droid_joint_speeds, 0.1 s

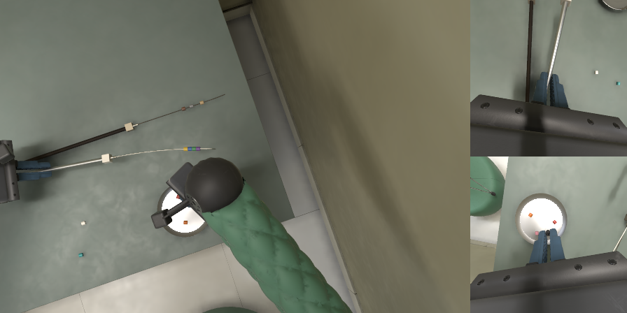R joints 31 -1 -56 75 42 -88 83, 649 247 831, -18 25 -95, 50 85 13, 7. L joints -1 53 -14 89 80 -63 -68, 632 545 824, 20 -45 -87, -91 -41 0, 7. Torso joints 931. Camera 688 167 1677, 8 1 -100, 25 -97 1

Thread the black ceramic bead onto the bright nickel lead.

[-0.11, -0.01, 0.56, -0.13, 0.64, 0.02, -0.03, 0.94, 0.00, 0.00, 0.00, -0.01, 0.01, 0.00, -0.01, 1.00, 0.001]
